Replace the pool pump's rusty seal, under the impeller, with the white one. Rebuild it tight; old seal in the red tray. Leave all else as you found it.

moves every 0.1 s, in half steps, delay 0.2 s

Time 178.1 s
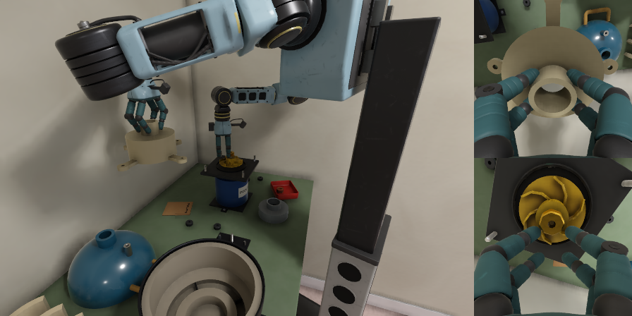C525 R487594472500600500506500400028t519478631i519522631m481520630r481480630e561536492 L435552421500600500452500412030t518523630i519477630m481475630r481524630e450505346

R554500528500502500500t500505499r500499500 Li506539478m506541477r506460477
R507500540t501507498 Li506539478m506541477r506460477
R457498527t500503499 Li506539478m506541477r506460477
R426500497t500501500 Li506539478m506541477r506460477
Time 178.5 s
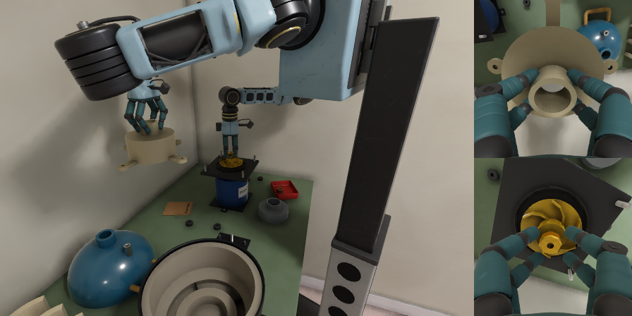C525 R494594473500600500506500400028t518478631i519522631m481521631r481479631e568538495 L435552421500600500452500412030t518523630i519477630m481475630r481524630e450505346

R447498471t500499500 Li506539478m506541477r506460477
R497500457i500493498 Li506539478m506541477r506460477
R549500472t500499500i500497499 Li506539478m506541477r506460477
R582498503 Li506539478m506541477r506460477
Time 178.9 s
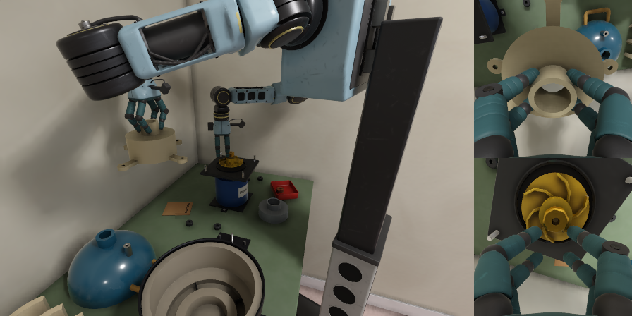C525 R485594472500600500506500400028t519479631i519523632m481521631r481479631e560536492 L435552421500600500452500412030t518523630i519477630m481475630r481524630e450505346

R563498529 Li506539478m506541477r506460477
R512498541t501506499 Li506539478m506541477r506460477
R457498527 Li506539478m506541477r506460477
R426500497t500501500 Li506539478m506541477r506460477
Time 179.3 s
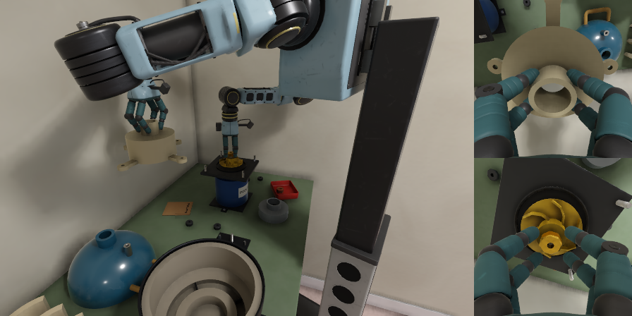C525 R494594473499600500506500400028t518477631i519521631m481521631r481479631e568538495 L436552421500600500452500412030t518523630i519477630m481475630r481524630e450505346

R446498470 Li506539478m506541477r506460477
R497500457i500493499 Li506539478m506541477r506460477
R549500472 Li506539478m506541477r506460477
R583498501i500499500 Li506539478m506541477r506460477
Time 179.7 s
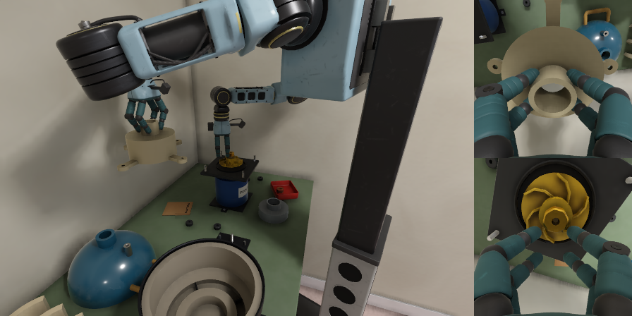C525 R485594472501600500506500400028t519479631i519523631m481521631r481479631e560536492 L435552421500600500452500412030t518523630i519477630m481475630r481524630e450505346

R563498529 Li506539478m506541477r506460477
R512498541t501506499 Li506539478m506541477r506460477
R457498527 Li506539478m506541477r506460477
R425500499t500501500 Li507539478m506541477r506460477
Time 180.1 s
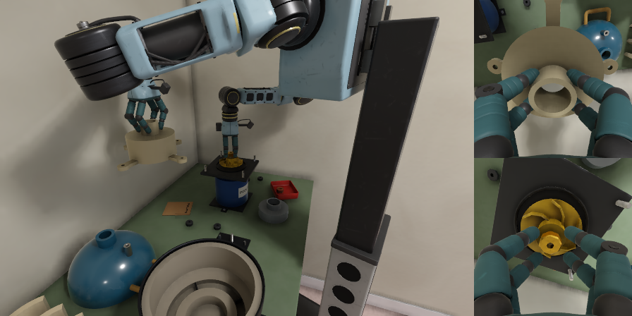C525 R494594473499600500506500400027t518478631i519521631m481521631r481479631e567538495 L436552421500600500452500412030t518523630i519477630m481475630r481524630e450505346

R445500471 Li507539478m506541477r506460477
R497500457t500499500i500493499 Li507539478m506541477r506460477
R552500472i500497499 Li507539478m506541477r506460477
R583498501i500499500 Li507539478m506541477r506460477
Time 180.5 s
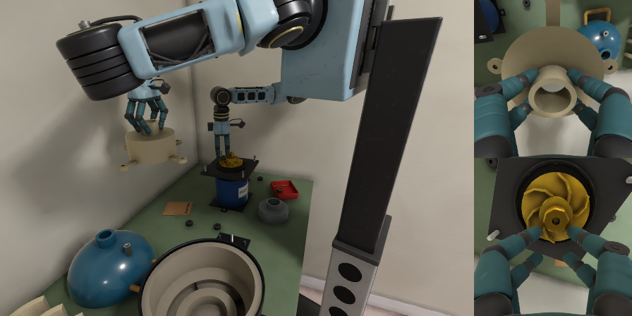C525 R485595472501600500506500400028t519479631i519523631m481521631r481479631e560536492 L435552421500600500452500412030t518523630i519477630m481475630r481524630e450505346

R563498529 Li507539478m506541477r506460477
R512498541t500506499 Li507539478m506541477r506460477
R457498527 Li507539478m506541477r506460477
R423500498t500501500 Li507539478m506541477r506460477
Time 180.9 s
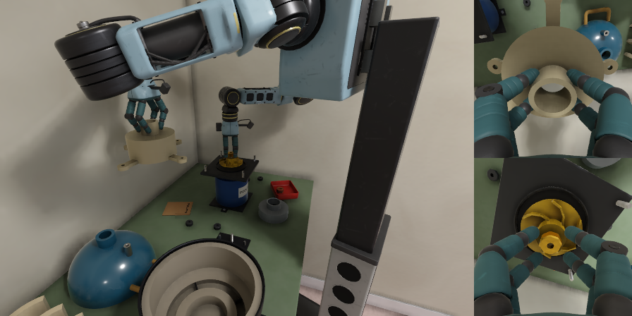C525 R494594473499600500506500400028t519477631i519522631m481521631r481479631e568538495 L436552421500600500452500412030t518523630i519477630m481475630r481524630e450505346

R445500471 Li507539478m506541477r506460477
R497500457i500493498 Li507539478m506541477r506460477
R552500472i500497499 Li507539478m506541477r506460477
R583498501 Li507539478m507541477r506460477
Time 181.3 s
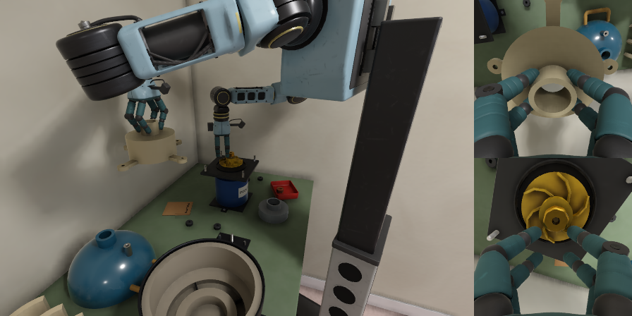C525 R485595472501600500506500400028t519479631i519523632m481521631r481479631e560536492 L435552421500600500452500412030t518523630i519477630m481475630r481524630e450505346

R563498529 Li507539478m507541477r506460477
R512498541 Li507539478m507541477r506460477
R457498527 Li507539478m507541477r506460477
R423500498 Li507539478m507541477r506460477
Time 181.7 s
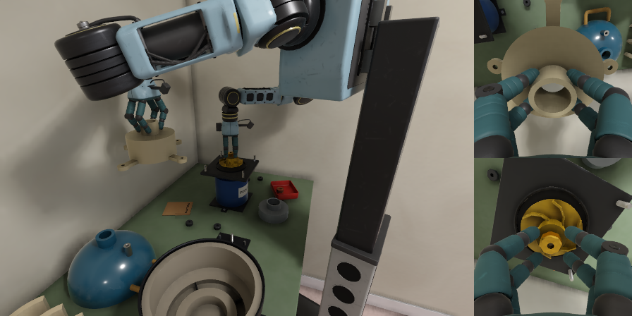C525 R495595473499600500506500400028t519478631i519521631m481521631r481479631e568537495 L436552421500600500452500412030t518523630i519477630m481475630r481524630e450505346

R446500470 Li507539478m507541477r506460477
R497500457i500493499 Li507539478m507541477r506460477
R552498472i500497500 Li507539478m507541477r506460477
R583498501i500499500 Li507539478m507541477r506460477
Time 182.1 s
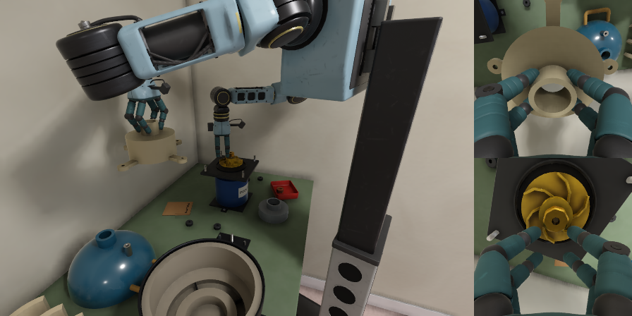C525 R485595472501600500506500400029t519479631i519523631m481521631r481479631e560536492 L435552421500600500452500412030t518523630i519477630m481475630r481524630e450505346

R563498529 Li507539478m507541477r506460477
R512498541t501506499 Li507539478m507541477r506460477
R457498527t500502499 Li507539478m507541477r506460477
R423500498 Li507539478m507541477r507460477
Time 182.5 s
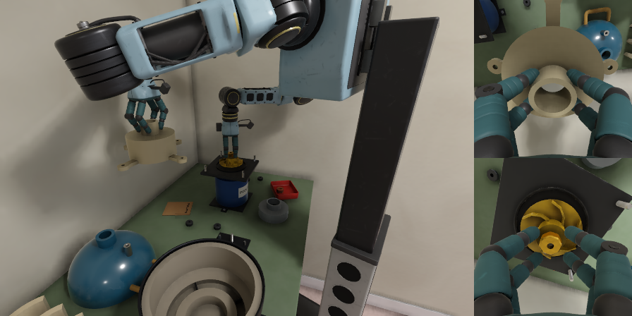C525 R495595473499600500506500400028t519478631i519521631m481521631r481479631e568537495 L436552421500600500452500412030t518523630i519477630m481475630r481524630e450505346

R445500471 Li507539478m507541477r507460477
R497500457t500499500i500493498 Li507539478m507541477r507460477
R552500472i500497499 Li507539478m507541477r507460477
R583498501 Li507539478m507541477r507460477
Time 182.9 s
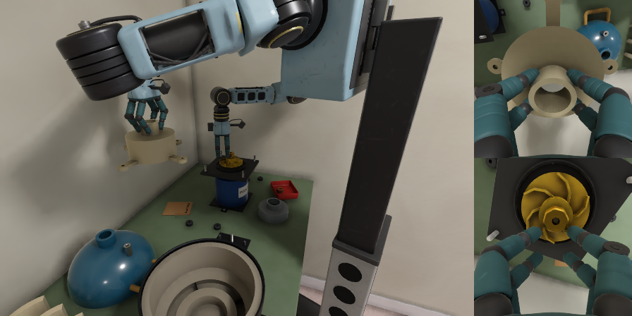C525 R485595472501600500506500400028t518479631i519523631m481521631r481479631e560536492 L435552421500600500452500412030t518523630i519477630m481475630r481524630e450505346

R563498529 Li507539478m507541477r507460477
R510498540t501506499 Li507539478m507541477r507460477
R457498527 Li507539478m507541477r507460477
R423500498t500501500 Li507539478m507541477r507460477
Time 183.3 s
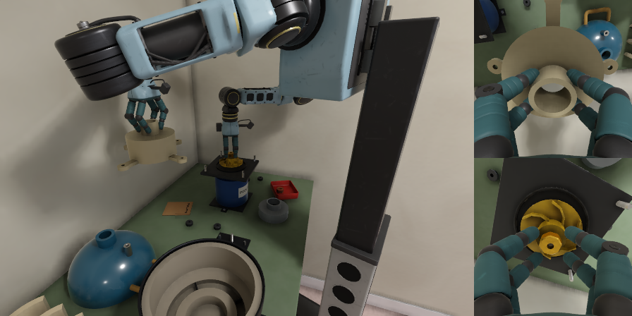C525 R495595473499600500506500400028t519477631i519521631m481521631r481479631e568537495 L436552421500600500452500412030t518523630i519477630m481475630r481524630e450505346

R445500471 Li507540478m507541477r507460477
R497500457i500493499 Li507540478m507541477r507460477
R552498472i500497500 Li507539478m507541477r507460477
R583498501 Li507539478m507541477r507460477
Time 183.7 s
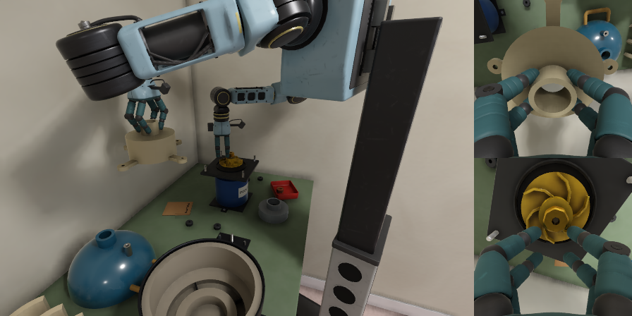C525 R485595472501600500506500400028t519479631i519523631m481521631r481479631e560536492 L435552421500600500452500412030t518523630i519477630m481475630r481524630e450505346

R563498529 Li507539478m507541477r507460477
R512500541t501506499 Li507539478m507541477r507460477
R464498527t500502500 Lt499475489i507540478m507541477r507460477
R444500497 Li507540478m507541477r507460477
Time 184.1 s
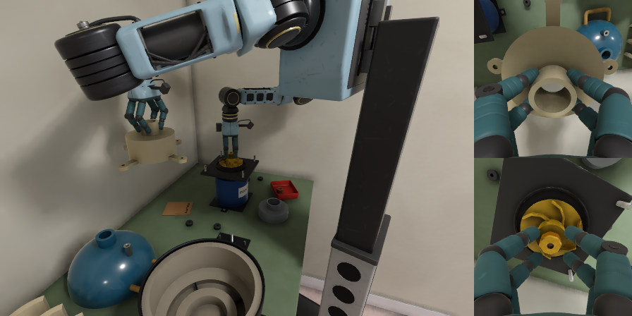C525 R495595473499600500506500400028t518478631i519521631m481521631r481479631e567537495 L436552421500600500452500412030t518523630i519477630m481475630r481524630e450505346

R453498481 Li507540478m507541477r507460477
Ri500494499 Li507540478m507541477r507460477
R492498490 Li507540478m507541477r507460477
R505498496i500499499 Li507540477m507541476r507460476
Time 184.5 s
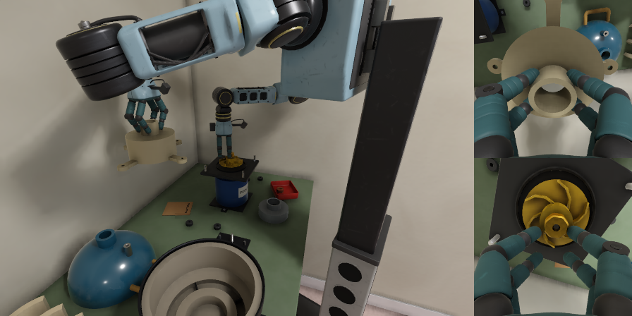C525 R487595473500600500506500400029t518479631i519523632m481521631r481479631e562536493 L435552421500600500452500412030t518523630i519477630m481475630r481524630e450505346

Li507540477m507541476r507460476
Li507540477m507541476r507460476
Li507540477m507541476r507459476
Li507540477m507541476r507459476
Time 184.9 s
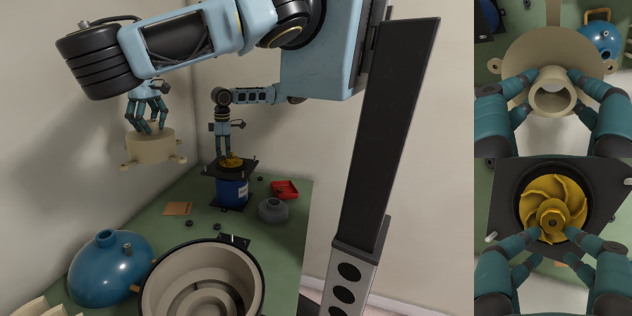C525 R487595472500600500505500400026t518479631i519521631m481521631r481479631e561536493 L436552421500600500452500412030t518523630i519477630m481475630r481524630e450505346

R511500490 Li507540477m507541476r507459476
R525498476 Li507540477m507541476r507459476
R548498481 Li507540477m507541476r507459476
R567498503 Li507540477m507541476r507459476
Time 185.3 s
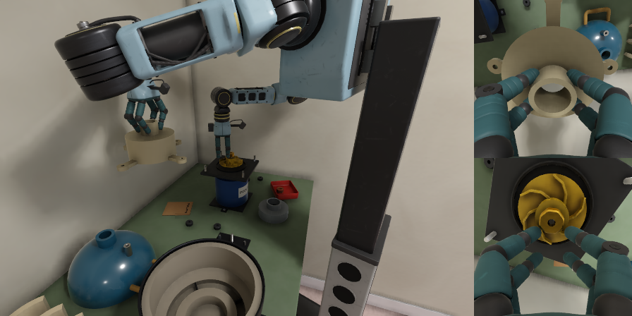C525 R487595471500600500506500400027t518479631i519521631m481521631r481479631e561536492 L435552421500600500452500412030t518523630i519477630m481475630r481524630e450505346

R549500527 Li507540477m507541476r507459476
R504500541t501506498 Li507540477m507541477r507459477
R455498528t500502499 Li507540477m507541477r507459477
R425498499 Li507540477m507541476r507459476
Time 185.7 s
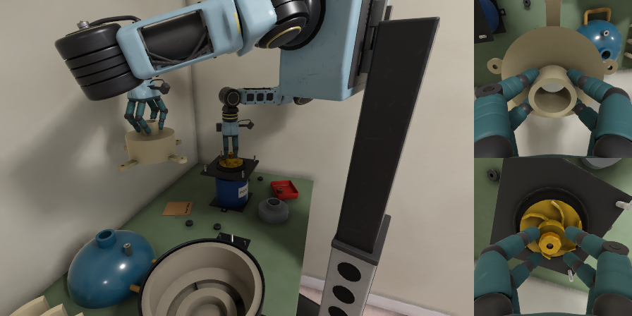C525 R494595472500600500506500400028t518478631i519521631m481521631r481479631e567537495 L435552421500600500452500412030t518523630i519477630m481475630r481524630e450505346

R447498471i500498500 Li507540477m507541476r507459476
R497500457i500493499 Li507540477m507541476r507459476
R550500470 Li507540477m507541477r507459477
R583498501i500499500 Li507540477m507541477r507459477
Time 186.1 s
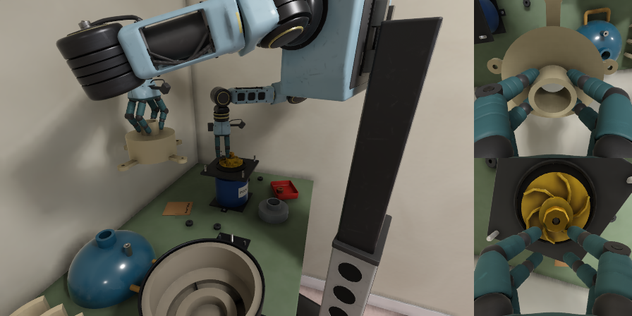C525 R485595472500600500505500400028t518479631i519523631m481521631r481479631e560536493 L435552421500600500452500412030t518523630i519477630m481475630r481524630e450505346

R563498529 Li507540477m507541476r507459476
R512498541 Li507540477m507541476r507459476
R457498527 Li507540477m507541477r507459477
R423500498 Li507540477m507541477r507459477
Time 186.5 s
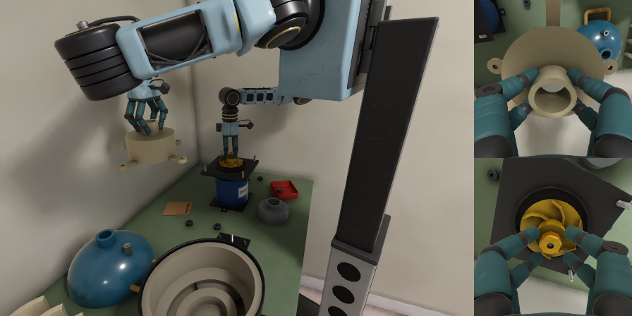C525 R494595473499600500506500400028t518478631i519521631m481521631r481479631e567537495 L436552421500600500452500412030t518523630i519477630m481475630r481524630e450505346

R446500470 Li507540477m507541476r507459476
R497500457i500493499 Li507540477m507542476r507459476
R552498472 Li507540477m507541477r507459477
R583498501i500499500 Li507540477m507541477r507459477
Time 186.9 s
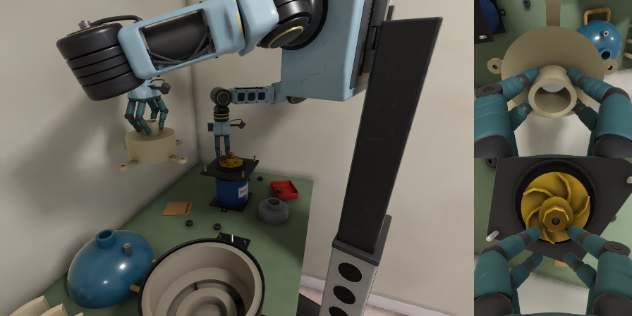C525 R485595472500600500505500400029t518479631i519523631m481521631r481479631e560536493 L435552421500600500452500412030t518523630i519477630m481475630r481524630e450505346

R563498529t501502500 Li507540477m507541477r507459477
R510500540 Li507540477m507541477r507459477
R457498527 Li507540477m507541477r507459477
R423500498 Li507540477m507541477r507459477
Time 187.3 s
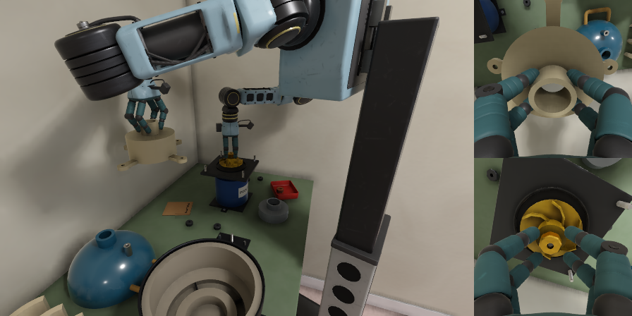C525 R495595473499600500506500400027t518478631i519521631m481521631r481479631e567537495 L436552421500600500452500412030t518523630i519477630m481475630r481524630e450505346

R445498471 Li507540477m507541477r507459477
R497500457i500493499 Li507540477m507541477r507459477
R552498472i500497499 Li507540477m507541477r507459477
R584498502 Li507540477m507541477r507459477
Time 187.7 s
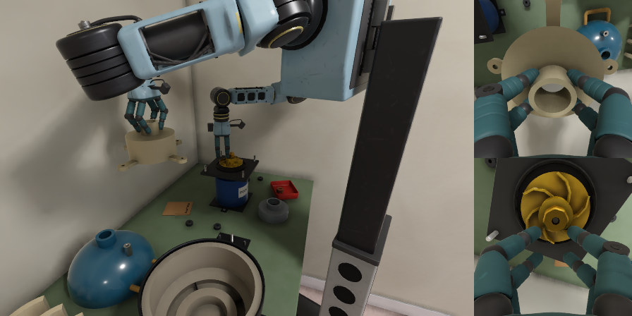C525 R485595472501600500505500400029t519479631i519523632m481521631r481479631e560536493 L435552421500600500452500412030t518523630i519477630m481475630r481524630e450505346

R563498529 Li507540477m507541477r507459477
R510500540 Li507540477m507541477r507459477
R455498526 Li507540477m507541477r507459477
R423500498 Li507540477m507541477r507459477
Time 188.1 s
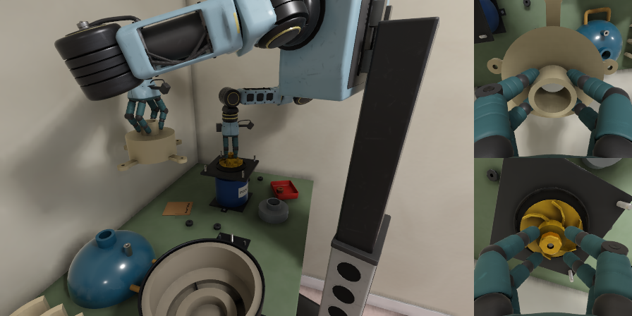C525 R495595473499600500506500400027t519478631i519521631m481521631r481479631e567537495 L436552421500600500452500412030t518523630i519477630m481475630r481524630e450505346

R445498471 Li507540477m507541477r507459477
R497500457i500494499 Li507540477m507541477r507459477
R552498472 Li507540477m507541477r507459477
R584498502 Li507540477m507541477r507459477
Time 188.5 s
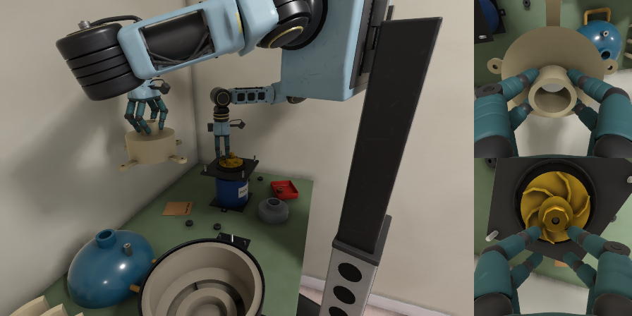C525 R485595472501600500505500400028t519479631i519523631m481521631r481479631e560536493 L435552421500600500452500412030t518523630i519477630m481475630r481524630e450505346

R564498530 Li507540477m507541477r507459477
R512500541 Li507540477m507541477r507459477
R457498527 Li507540477m507541477r507459477
R423500498 Li507540477m507541477r507459477
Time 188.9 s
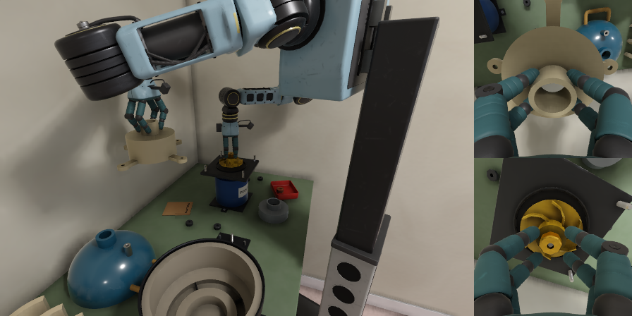C525 R495595473499600500506500400028t519478631i519521631m481521631r481479631e567537495 L436552421500600500452500412030t518523630i519477630m481475630r481524630e450505346

R446500470 Li507540477m507541477r507459477
R497500457 Li507540477m507541477r507459477
R550498470 Li507540477m507541477r507459477
R583498501i500499500 Li507540477m507541477r507459477
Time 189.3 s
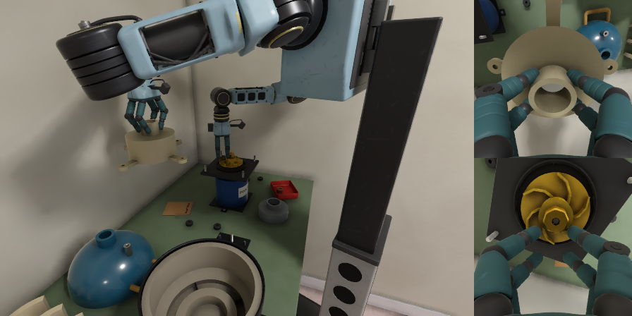C525 R485595472501600500505500400028t519479631i519523631m481521631r481479631e560536493 L435552421500600500452500412030t518523630i519477630m481475630r481524630e450505346

R563498529 Li507540477m507541477r507459477
R512498541 Li507540477m507541477r507459477
R455498528 Li507540477m507541477r507459477
R423500498 Li507540477m507541477r507459477
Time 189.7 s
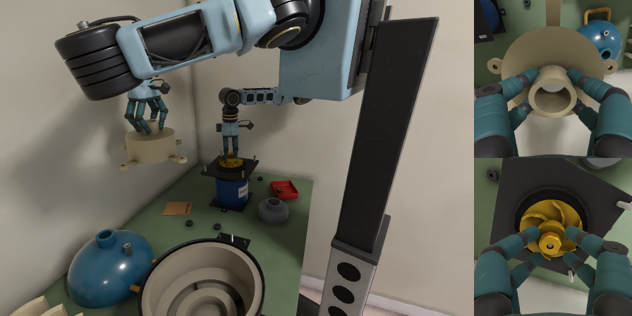C525 R495595473499600500506500400028t519478631i519521631m481521631r481479631e567537495 L436552421500600500452500412030t518523630i519477630m481475630r481524630e450505346

R445500471 Li507540477m507541477r507459477
R497500457i500493499 Li507540477m507541477r507459477
R552498472i500497499 Li507540477m507541477r507459477
R583498501i500499500 Li507540477m507541477r507459477
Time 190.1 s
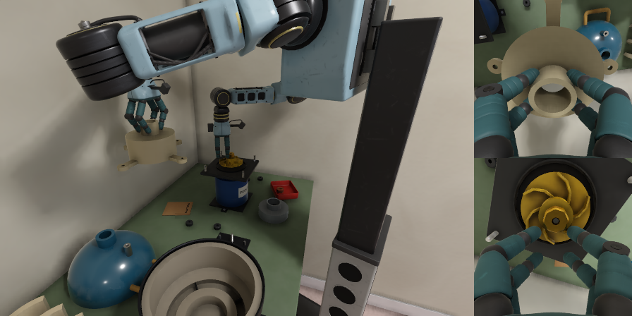C525 R485595472501600500505500400029t519479631i519523631m481521631r481479631e560536493 L435552421500600500452500412030t518523630i519477630m481475630r481524630e450505346

R563498529 Li507540477m507541477r507459477
R510498540 Li507540477m507541477r507459477
R455498528 Li507540477m507541477r507459477
R423500498 Li507540477m507541477r507459477
